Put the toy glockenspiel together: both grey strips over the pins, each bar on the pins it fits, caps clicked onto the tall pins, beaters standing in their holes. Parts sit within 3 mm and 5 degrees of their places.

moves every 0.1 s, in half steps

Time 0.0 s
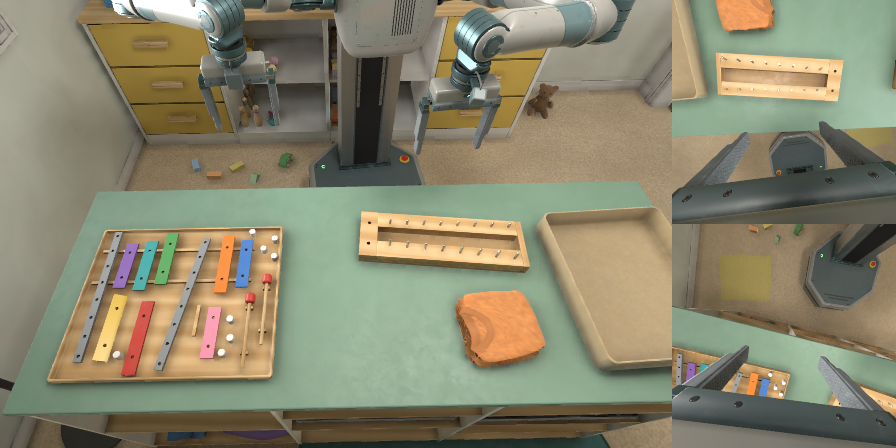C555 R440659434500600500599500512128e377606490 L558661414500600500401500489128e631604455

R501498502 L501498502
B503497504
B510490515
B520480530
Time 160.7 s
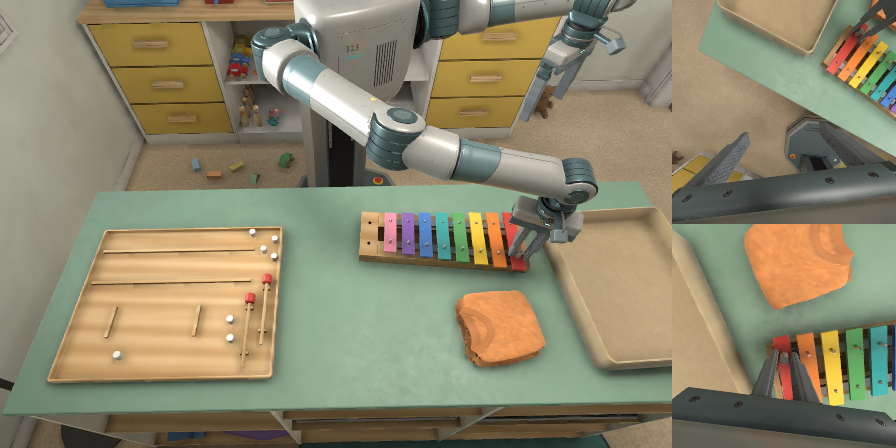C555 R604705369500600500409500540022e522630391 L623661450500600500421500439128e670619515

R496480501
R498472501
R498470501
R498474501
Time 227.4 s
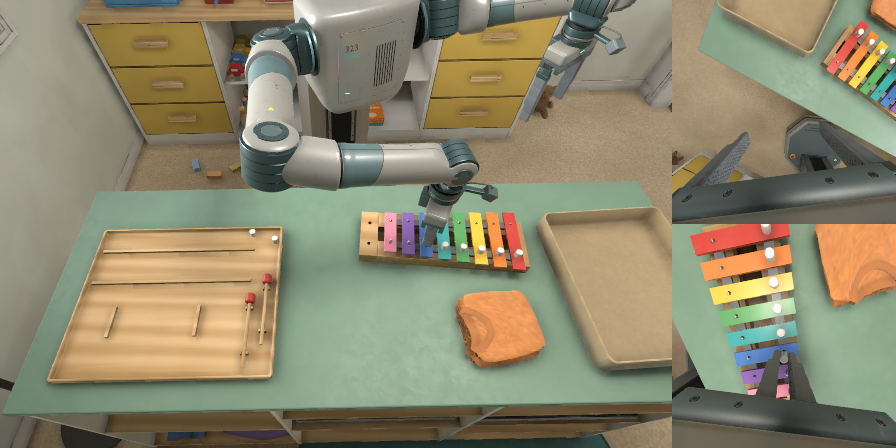C555 R549700376500600500460500409015e465619369 L623661450500600500421500439128e670619515

hold
R498498501
hold
hold
R496498501
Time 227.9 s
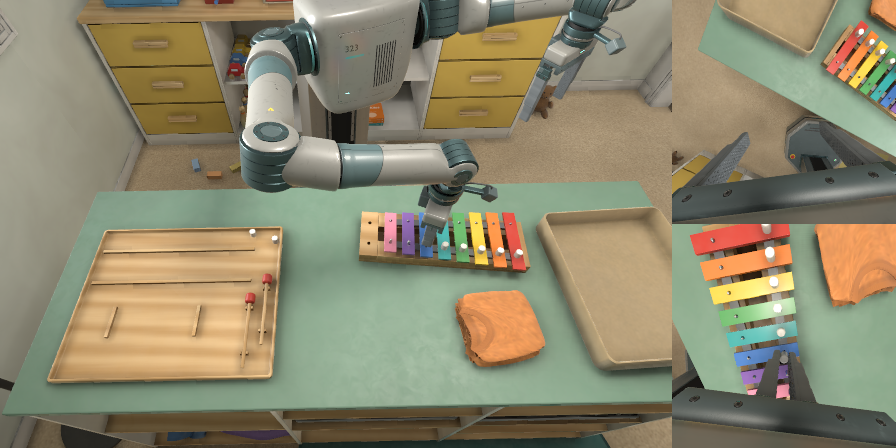C555 R549700376500600500460500408015e465619369 L623661450500600500421500439128e670619515

R494498500
hold
hold
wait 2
R498500501
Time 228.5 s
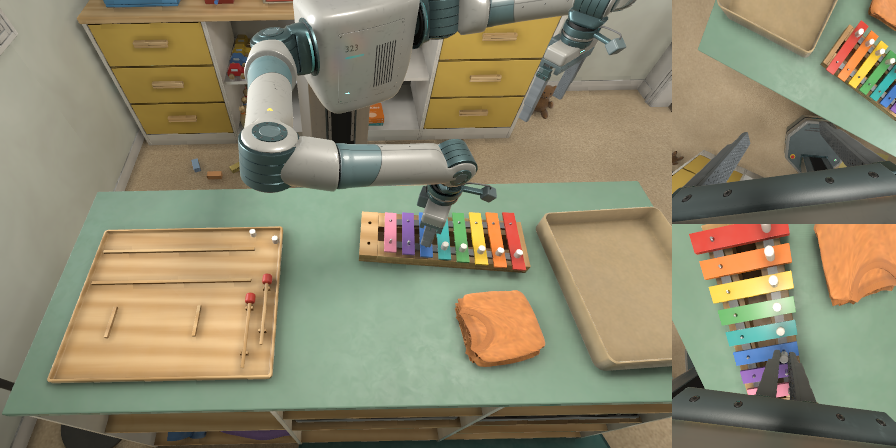C555 R549700376500600500460500408015e465619369 L623661450500600500421500439128e670619515

R499504502
R499508502
R499510502
R498510499
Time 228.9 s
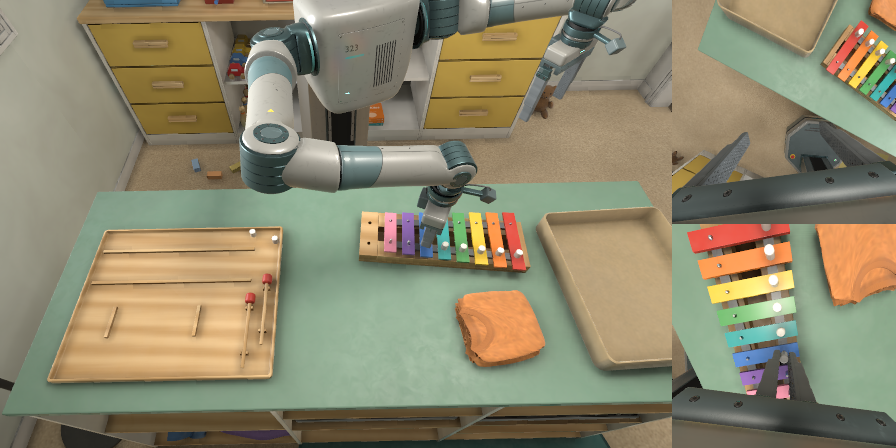C555 R549702376500600500460500408015e465620369 L623661450500600500421500439128e670619515

R498510499
R498512501
R498512501
R498512501
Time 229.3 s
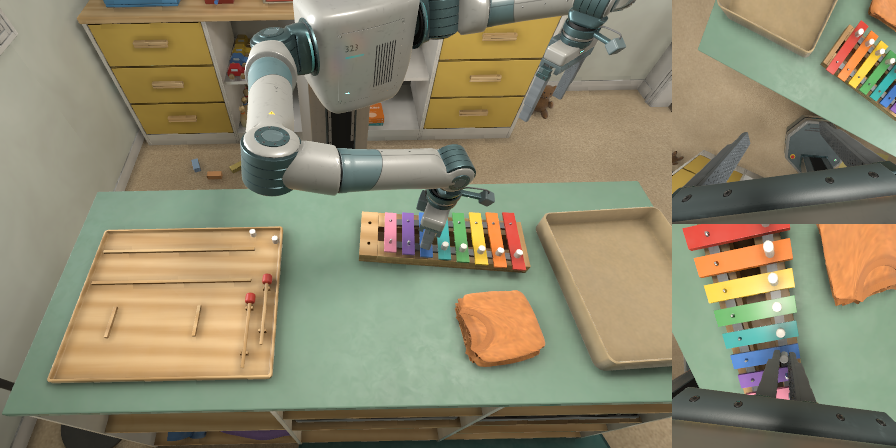C555 R549704376500600500460500408015e465622369 L623661450500600500421500439128e670619515

R498510499
R498508501
hold
hold
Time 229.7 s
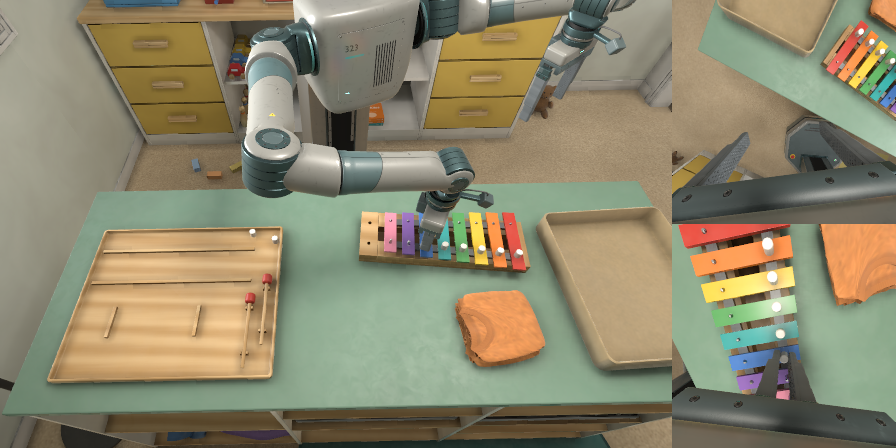C555 R549705376500600500460500408015e465623369 L623661450500600500421500439128e670619515

hold
hold
R498498501500500500510
R498498501500500500507
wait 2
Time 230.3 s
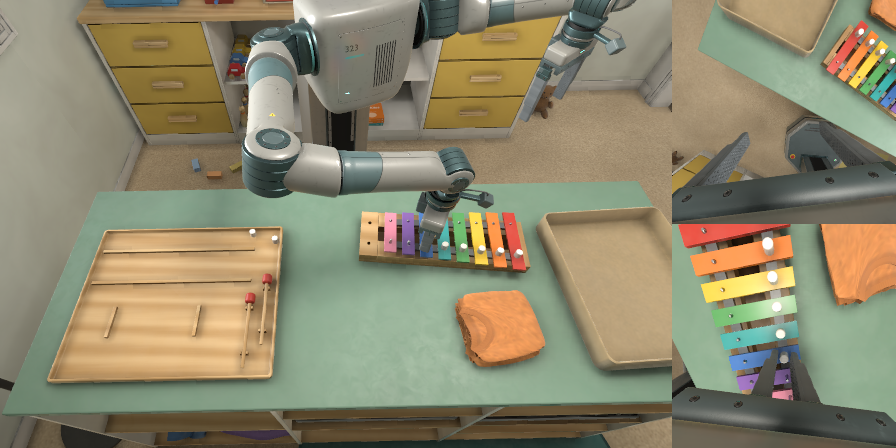C555 R549705376500600500460500408022e465623369 L623661450500600500421500439128e670619515

hold
R498488499
R498478499
R498470499
R498470501
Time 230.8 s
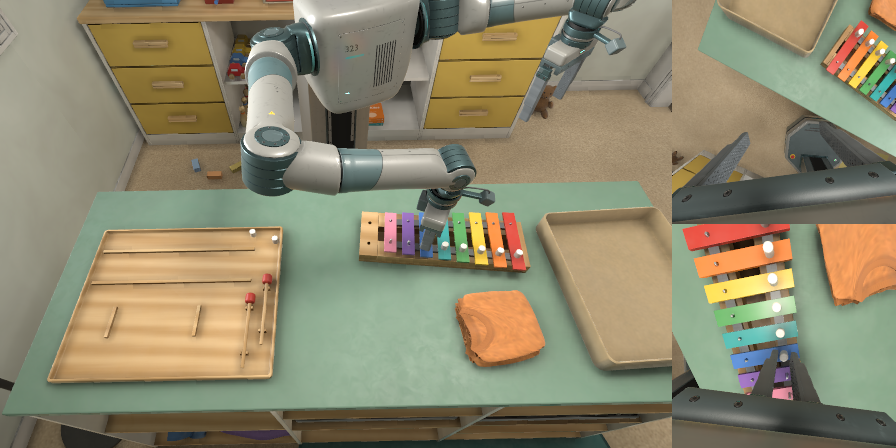C555 R549703376500600500460500408022e465621369 L623661450500600500421500439128e670619515

R498478501
hold
hold
R498498501500500500478
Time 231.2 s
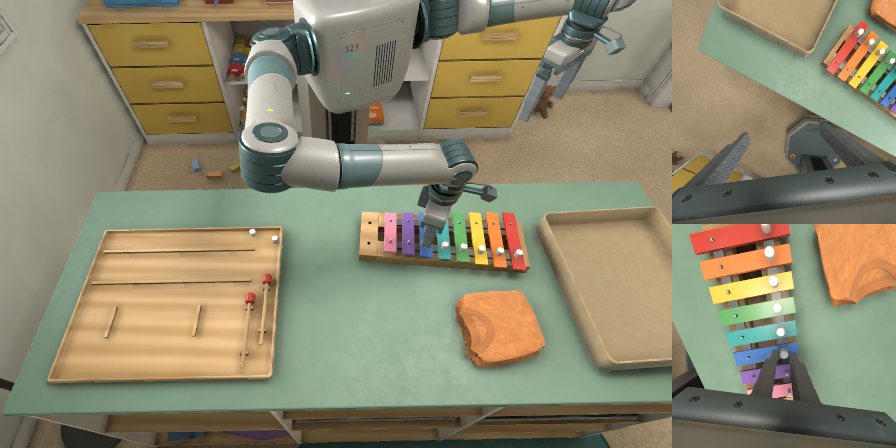C555 R549700376500600500460500408022e465620369 L623661450500600500421500439128e670619515

hold
hold
hold
R498500501
R498508501
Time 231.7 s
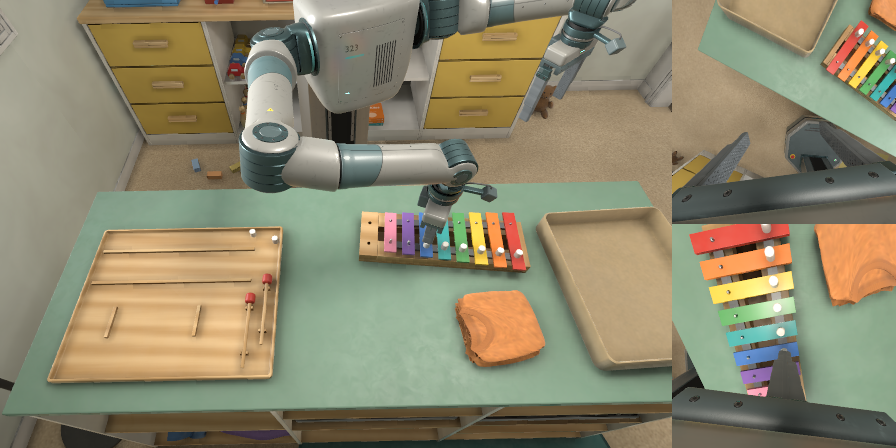C555 R549700376500600500460500408000e465620369 L623661450500600500421500439128e670619515

R498518501
R498526501
R498526499
R498526499
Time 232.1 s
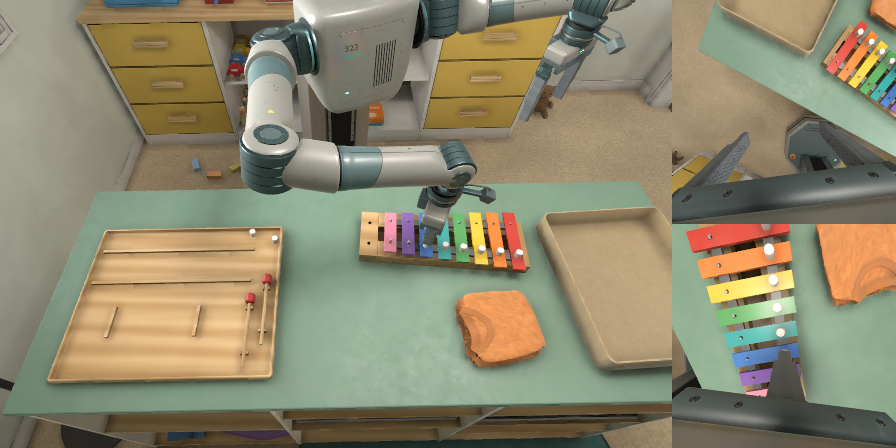C555 R549702376500600500460500408000e465621369 L623660450500600499421500439128e670619515

hold
R498524499
hold
hold
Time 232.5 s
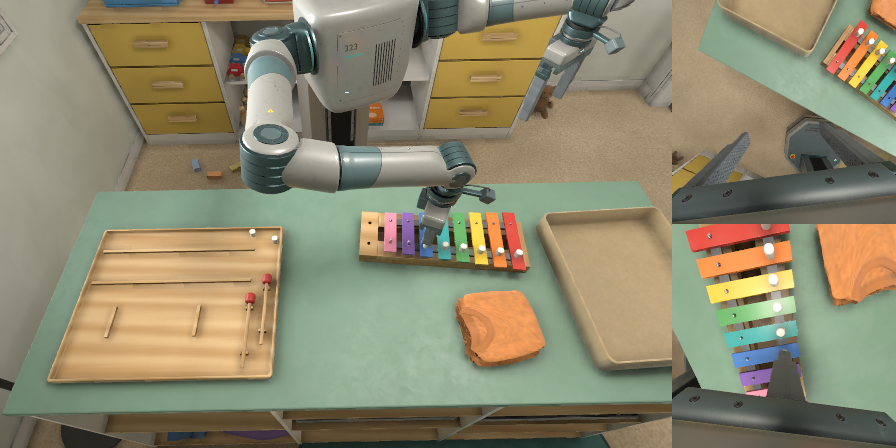C555 R549702376500600500460500408000e465621369 L623661450500600500421500439128e670619515

R496504501
R489484501e495482503
R466462503500498500500e466470503
R436446507498494499525
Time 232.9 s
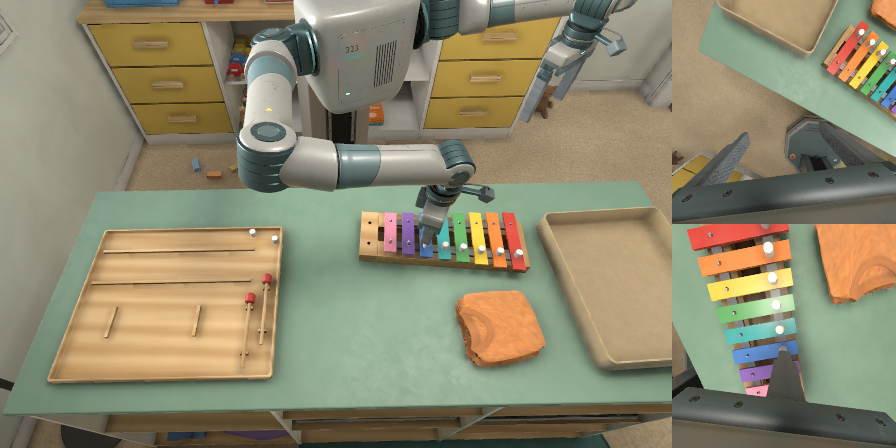C555 R547699376500600500460500408000e464619369 L623661449500600500421500439128e670619515

R401454513498492499500
R377478515500490500500
R365498516502490501500
R363506515502490501500
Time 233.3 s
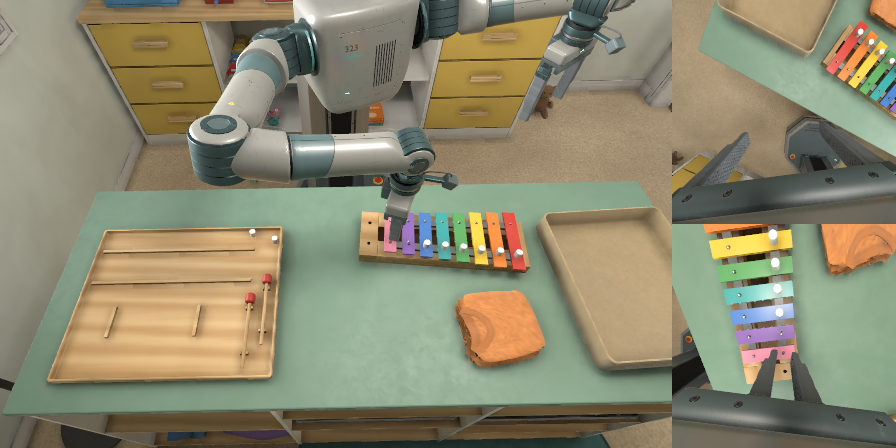C555 R526695379500600500466500406025e445616370 L623661450500600500421500439128e670619515

R362508517502490501500e371510522
R364506517500490500500
R364506517499490502500
R363506515499490502500
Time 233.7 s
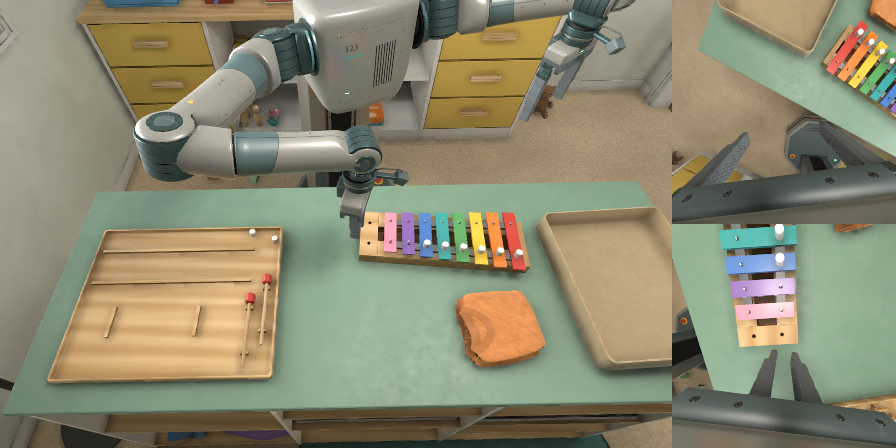C555 R503697381501600499471499404025e421618375 L623661450500600500421500439128e670619515

R363506515501490502500
R363506515502490501500e369520565
R364506517502490501500
R364506517500490500500
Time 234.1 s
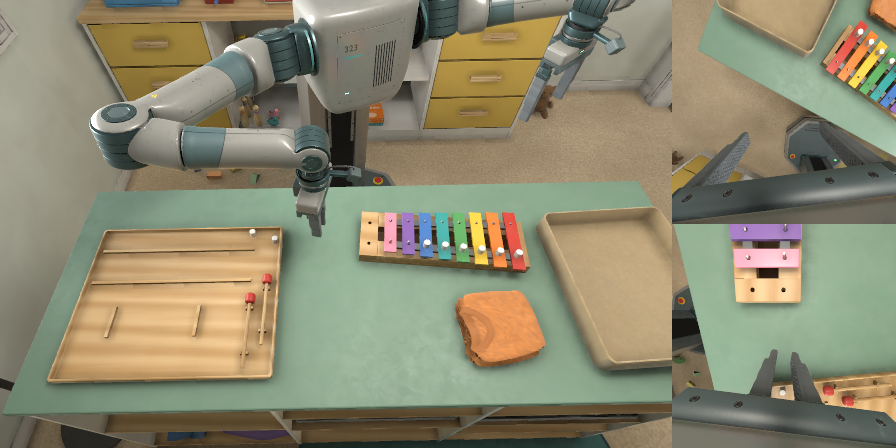C555 R480698384501600500477500403025e397622386 L623661450500600500421500439128e670619515

R364506517499490502500
R367510516499490502500
R377522515501490502500
R395538512501492502500
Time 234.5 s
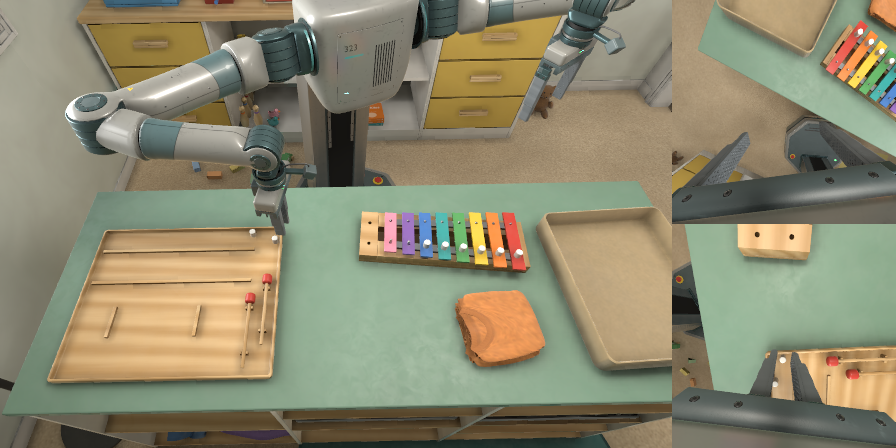C555 R460700386501600500483500402025e376630403 L622660450500600500421500439128e670619515

R429548509
R463548506
R488534505499498502500
hold
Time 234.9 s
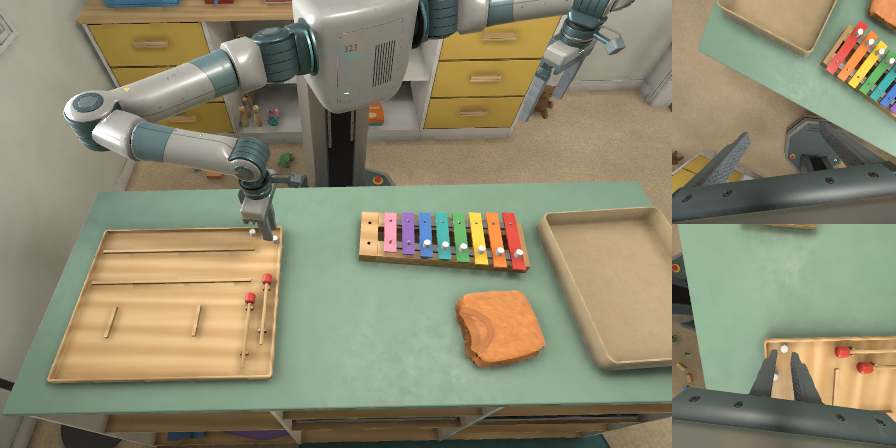C555 R451708387500600500485500401025e369634411 L622661449500600500421500439128e670619515

hold
R500498500
hold
R500500500
R499514502
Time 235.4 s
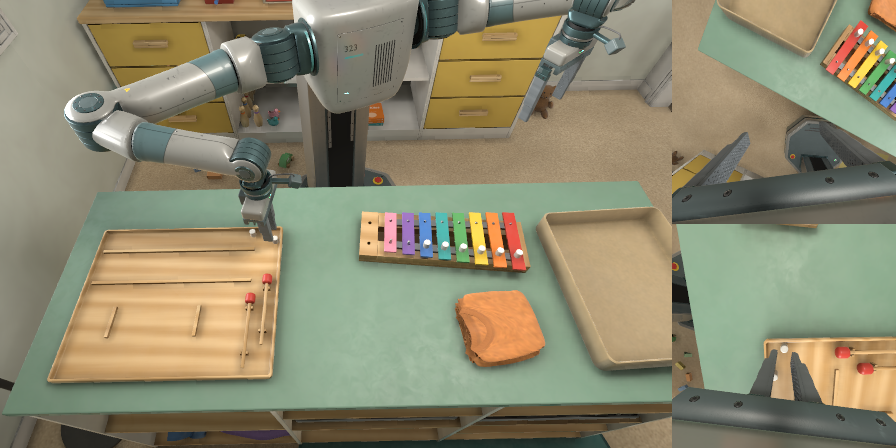C555 R451708387500600500485500401025e369635411 L622661450500600500421500439128e670619515

R499530502
R499540502
R500540500
R499526502
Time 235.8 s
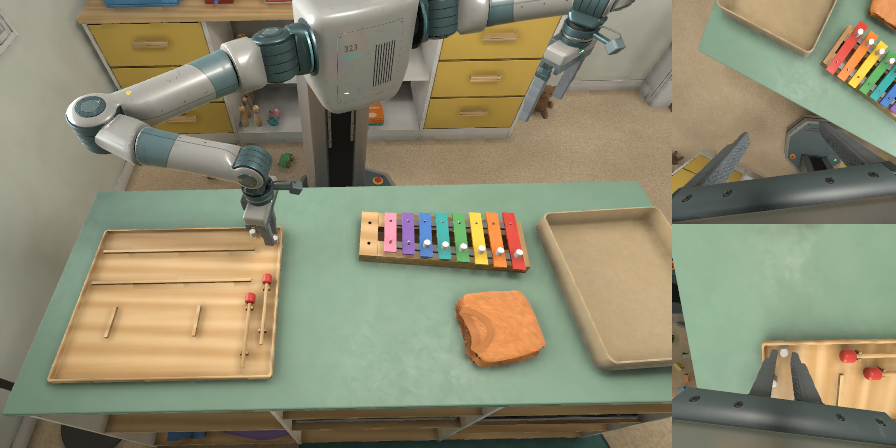C555 R451714387500600500485500401025e370636410 L622661450500600500421500439128e670619515

R499514502
hold
hold
hold
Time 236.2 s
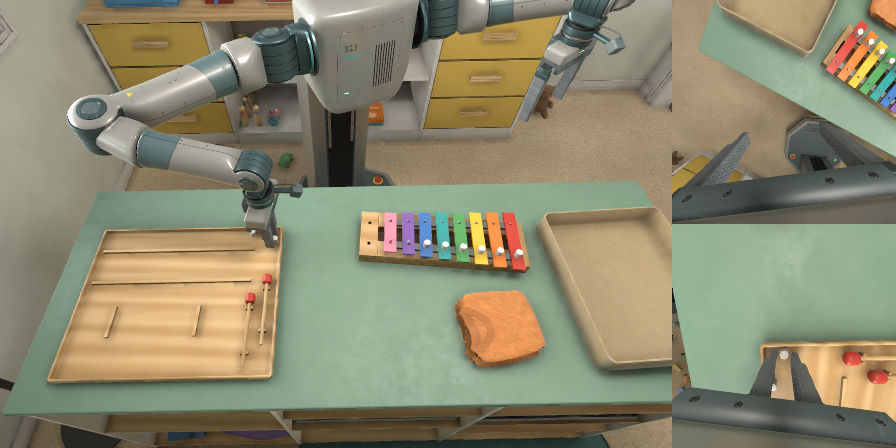C555 R451716387500600500485500401025e370637410 L622661450500600500421500439128e670619515

R499498502501502498484
hold
hold
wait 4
R501498502
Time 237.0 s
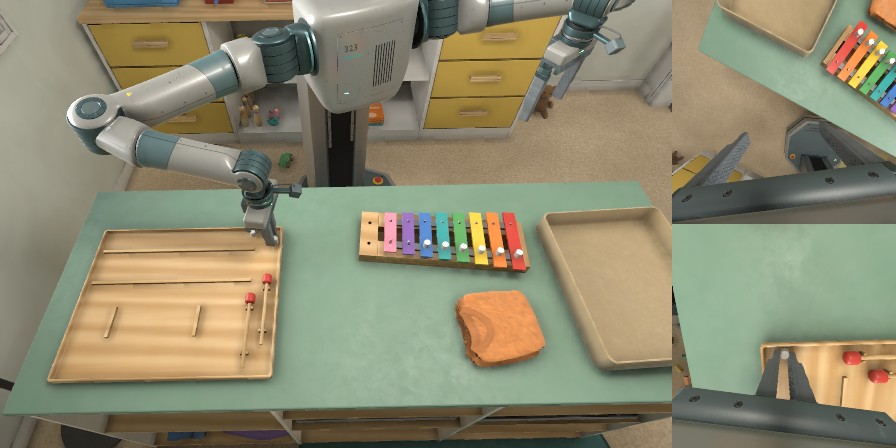C555 R451716387501600500484500401015e369637410 L622661450500600500421500439128e670619515

R503498503
hold
hold
hold
R499480502
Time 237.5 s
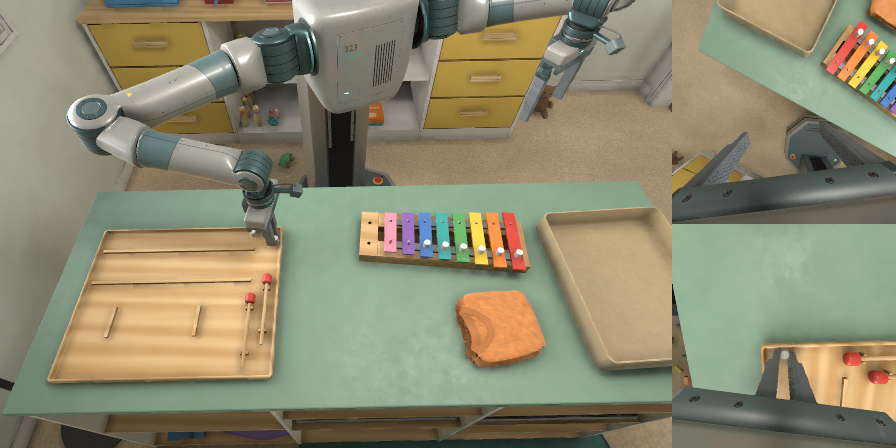C555 R451716387500600500484500401015e370637410 L622661450500600500421500439128e670619515

R501458502
R504428501e504474499
R510410501
R532406497
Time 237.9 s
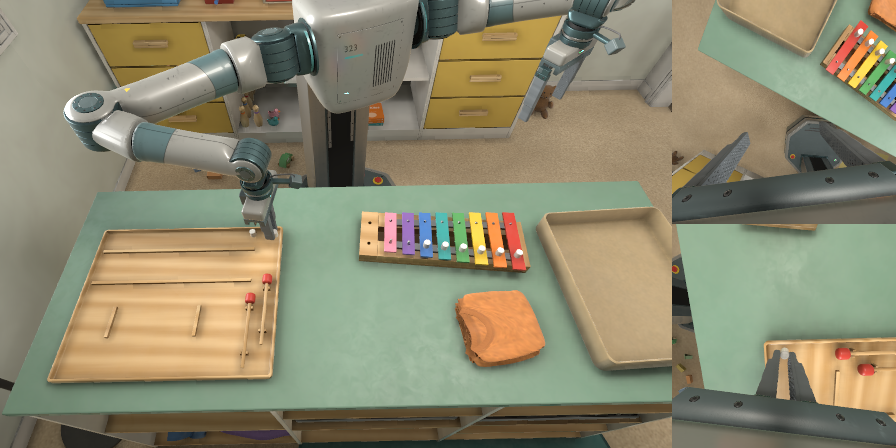C555 R452706387501600500484500401015e370633410 L622661450500600500421500439128e670619515

R559416496
R592442491
R613466489
R628486489
